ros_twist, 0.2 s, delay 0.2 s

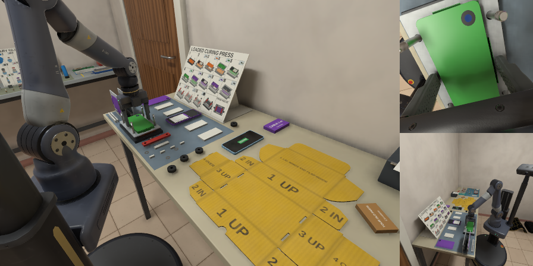R 356 -173 49, 0 0 -100, 51 -86 0, 82. Base. Camera -473 -384 445, 86 -5 -51, -10 -99 -7

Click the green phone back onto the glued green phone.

twist: {linear: {x: -0.001, y: 0.000, z: 0.024}, angular: {x: 0.00, y: 0.00, z: 0.00}}
gripper: {position: 0.082}
cmd_vel: {linear: {x: 0.000, y: 0.000}, angular: {z: 0.00}}
